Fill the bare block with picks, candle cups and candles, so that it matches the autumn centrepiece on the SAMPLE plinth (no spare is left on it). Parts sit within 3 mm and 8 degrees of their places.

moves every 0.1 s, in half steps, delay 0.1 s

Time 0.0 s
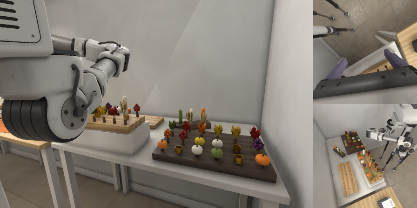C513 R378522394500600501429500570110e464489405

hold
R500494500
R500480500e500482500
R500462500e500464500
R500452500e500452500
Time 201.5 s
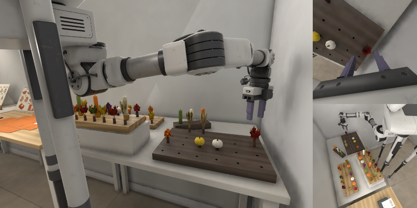C513 R602554402500600501593500537054e530494347

R499520501
R500510500
hold
hold
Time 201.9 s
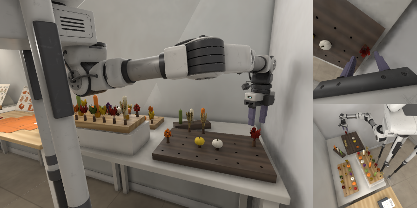C513 R602559402500600500593500537054e530496347

hold
R499514501
R500528503
R500546503
R501552501
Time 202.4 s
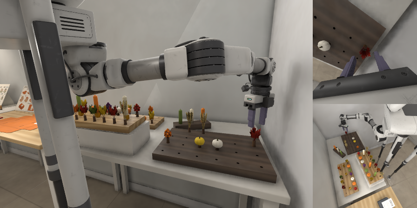C513 R602562402500600500593499537054e530498347

R500554500
R500548500
R499536499
R500524500
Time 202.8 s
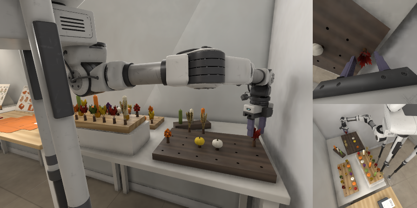C513 R603572402500600500593500537054e531503348

R500510500
hold
hold
hold
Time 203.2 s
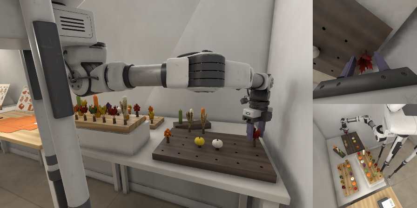C513 R603575402500600500593499537054e531504348

R500500500500500500479
hold
hold
hold
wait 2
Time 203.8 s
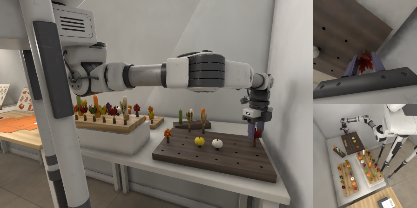C513 R603575402500600500593499537039e531504348

R500498500
R500492500
R500484500
R501480499
R501476499
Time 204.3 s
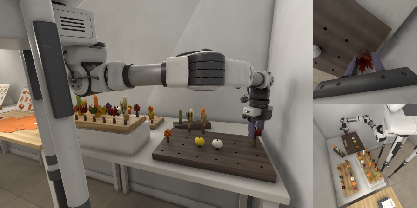C513 R603573402500600500593499537039e531503348

R500474500
R499468504
R493458510
R485452527
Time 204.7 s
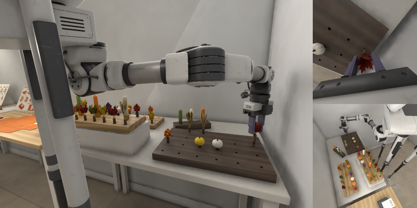C513 R602567402501600500593499537039e531501347

R471452550
R456458577
R444462597
R437470607
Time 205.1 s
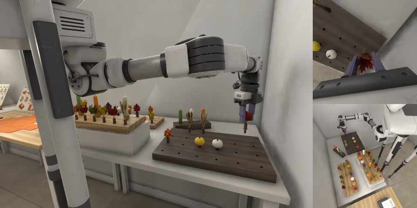C513 R596558414501600500593499537039e531495349

R433474608
R429478607
R425478603
R419478597
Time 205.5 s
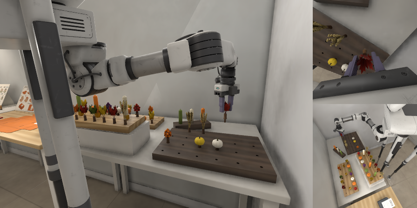C513 R582553436501600500593499537039e533491358

R413478594
R410478591
R409476590
R408478586e503490557
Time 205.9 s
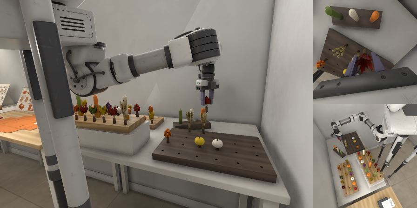C513 R564549455501600500593499537039e534487367

R405478583
R403480582
R402478583
R402478580
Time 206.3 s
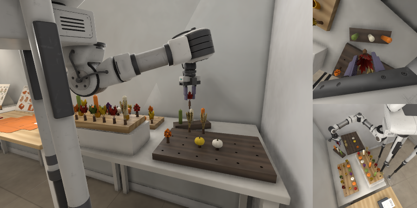C513 R545545472500600500593499537039e534485380

R400478579
R400478579
R400478579500500500500
R399478577
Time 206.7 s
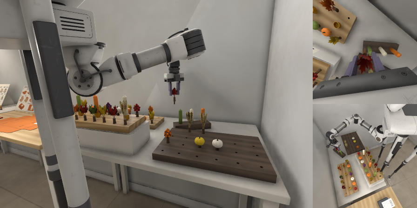C513 R525540488500600500593499537039e532481395

R398480576
R399480577
R399482577500500500500
R399488577
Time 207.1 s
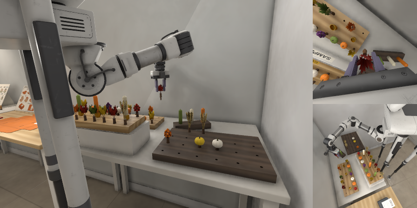C513 R504536503500600500593500537039e526479413

R398496576
R400514576500500500500
R405538572
R423568556
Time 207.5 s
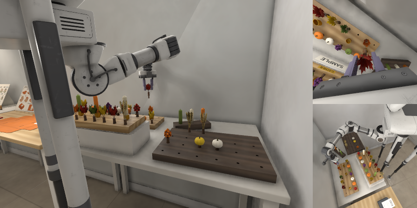C513 R484536519500600500593500537039e516479431

R452598534
R479610516
R493602504
R497578500
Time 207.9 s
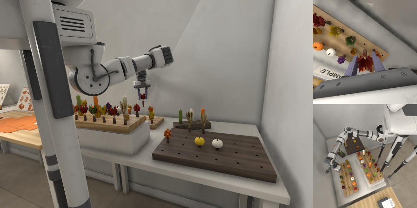C513 R475555525500600500593500537039e509488442

R499556499
R500534500
R500520500
R500508500
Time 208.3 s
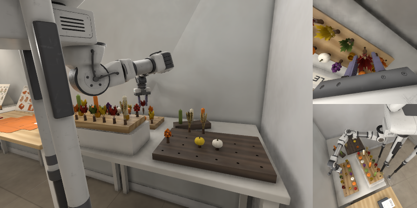C513 R475566526500600500593500537039e510494443

hold
R501500499
hold
R500500500
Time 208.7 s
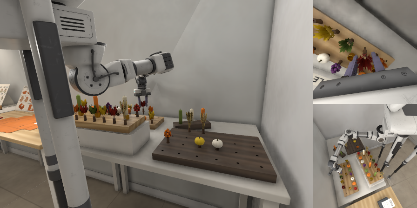C513 R475566525500600500593500537039e510495443

hold
hold
R500502500
R500506500
R500510500
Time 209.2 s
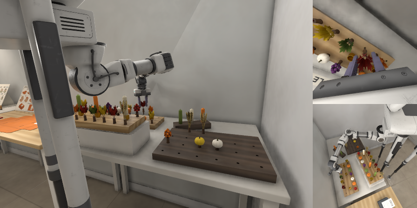C513 R475567525500600500593500537039e510495443

R500512500
R499512499
R499512499
R501512499
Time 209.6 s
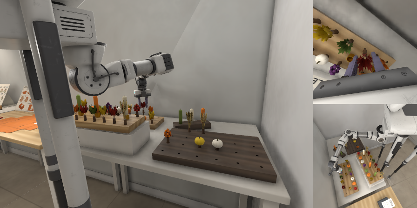C513 R475569525500600500593500537039e510496443

R501512499
R500512500
R500512500
R500512500
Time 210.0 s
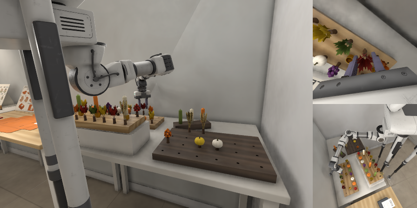C513 R475571525500600500593500537039e510497443

R500512500
R500512500
R500512500
R500512500
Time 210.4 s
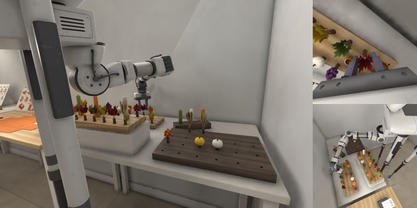C513 R475574525500600500593500537039e510498444

R500512500
hold
hold
R500500500
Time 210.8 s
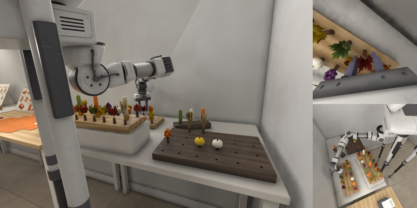C513 R475575525500600500593500537039e510499444

hold
hold
hold
R500500500500500500513
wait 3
R500498500
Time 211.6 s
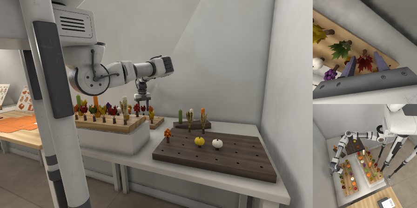C513 R475575525500600500593500537052e510499444

R500486500
R501468499
R503442497
R511424491
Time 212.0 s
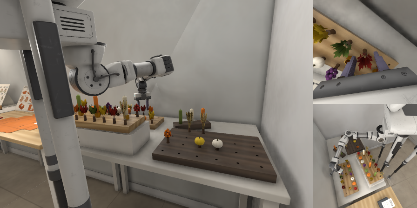C513 R475573525500600500593500537052e510498443

R528412474
R546414456
R563430439
R573448429
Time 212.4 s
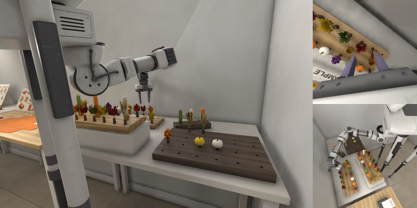C513 R480556520500600501593499537052e514489437

R580466421
R580478419
R581486417
R581490417
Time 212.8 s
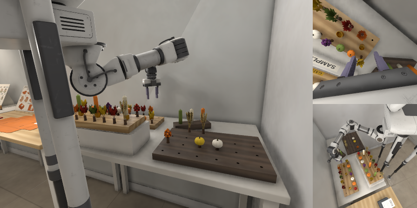C513 R495548505501600500593499537052e524483419

R584492417500500500500
R584494417
R584494417
R581494417
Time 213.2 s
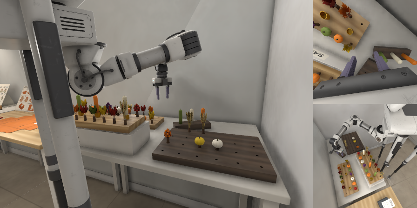C513 R512547488501600501593499537052e531481399

R581494417
R583494416
R583494416
R583496416500500500500
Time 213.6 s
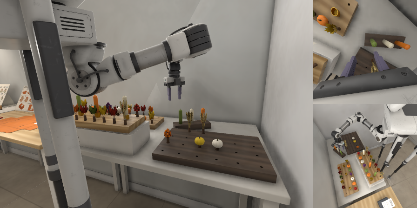C513 R528545471500600500593499537052e533481381

R583496419
R583498419
R583504419
R578512420
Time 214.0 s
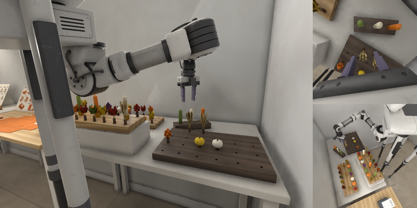C513 R545545454500600500593500537052e532482364

R566524433
R548532451
R525536474
R508532491
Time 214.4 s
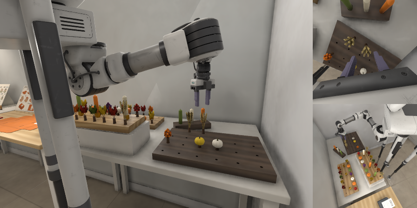C513 R558549440500600500593500537052e531485354

R500522500
R499512501
hold
hold
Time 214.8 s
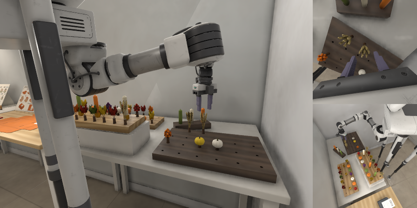C513 R560553439500600500593500537052e531488353

R500504500
R499520501
R499538504
R499554504
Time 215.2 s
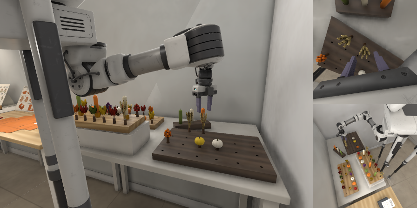C513 R559556439500600500593500537052e531488354

R499560501
R497550500
R500534500
R500516500
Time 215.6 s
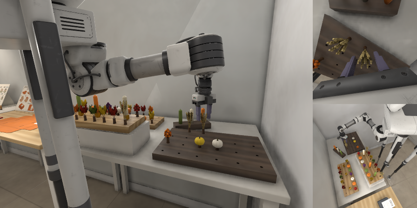C513 R559567440500600500593500537052e532493354

hold
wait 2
R500500500500500500478
hold
hold
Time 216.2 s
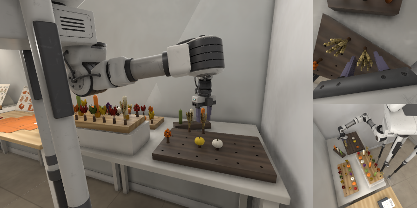C513 R559568440500600500593500537052e533495354

hold
hold
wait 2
R500494500
R500488500
